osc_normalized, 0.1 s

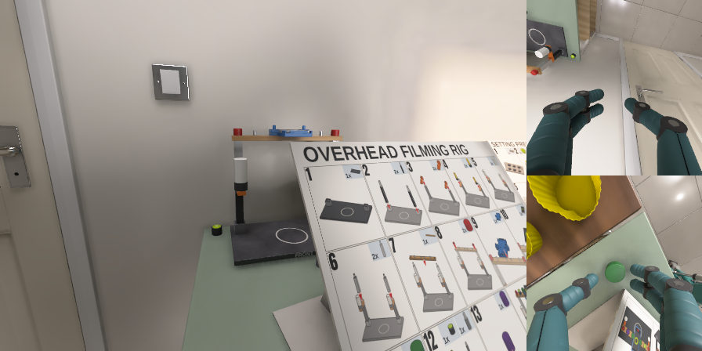R -34 -592 34, -2 0 -100, -45 89 1, 44, tips 0 -31 145, 12 30 147, -12 30 147. L 576 -2 533, 38 -18 -91, 42 91 0, 28, tips 0 23 145, 12 -22 147, -12 -22 147. Base. Head -46 11. Camera 170 -66 268, 69 -71 -18, -72 -70 0

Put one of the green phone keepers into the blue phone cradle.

[-0.002, 0.001, -0.033, 0.008, -0.010, -0.001, 0.31, 0.000, 0.000, 0.000, 0.000, 0.000, 0.000, 0.000, 0.000, 0.000, 0.000, 0.000, 0.000, 0.000, 0.000, 0.000, 0.56, 0.000, 0.000, 0.000, 0.000, 0.000, 0.000, 0.000, 0.000, 0.000, 0.000, 0.000, 0.000, 0.000, 0.000]
